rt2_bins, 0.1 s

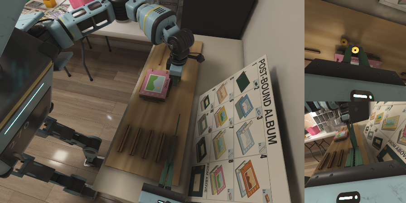R 591 -40 916, 5 98 -17, 100 -5 0, 3. L 563 342 864, -1 1 -100, -5 -100 -1, 20. Camera 589 -180 1436, -15 56 -81, 98 21 -4

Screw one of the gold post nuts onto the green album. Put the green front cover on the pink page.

0 128 129 142 129 130 128 255 128 137 140 128 128 128 255
